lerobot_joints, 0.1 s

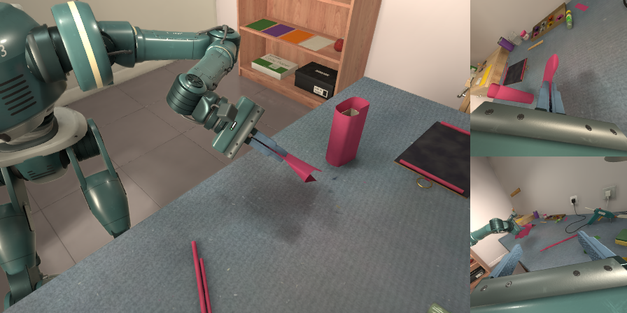R joints 18 14 -8 133 -113 67 -14, 420 -39 223, 45 89 -7, 88 -46 -10, 110. L joints -2 78 1 133 -158 93 26, 425 477 140, 59 62 -52, 10 -69 -71, 2. Torso joints 251. Camera 829 185 567, -68 33 -66, 46 89 -3
{"right_j1.pos": 18.3, "right_j2.pos": 13.9, "right_j3.pos": -7.9, "right_j4.pos": 133.4, "right_j5.pos": -112.9, "right_j6.pos": 66.9, "right_j7.pos": -13.7, "right_grip.pos": 100, "left_j1.pos": -1.5, "left_j2.pos": 78.3, "left_j3.pos": 0.7, "left_j4.pos": 132.9, "left_j5.pos": -158.1, "left_j6.pos": 92.7, "left_j7.pos": 26.4, "left_grip.pos": 2, "t1.pos": 251.4}

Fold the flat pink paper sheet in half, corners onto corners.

{"right_j1.pos": 18.3, "right_j2.pos": 13.9, "right_j3.pos": -7.9, "right_j4.pos": 133.4, "right_j5.pos": -112.9, "right_j6.pos": 66.8, "right_j7.pos": -13.8, "right_grip.pos": 100, "left_j1.pos": 7.6, "left_j2.pos": 73.8, "left_j3.pos": -10.8, "left_j4.pos": 132.0, "left_j5.pos": -163.0, "left_j6.pos": 94.7, "left_j7.pos": 26.0, "left_grip.pos": 3, "t1.pos": 251.4}
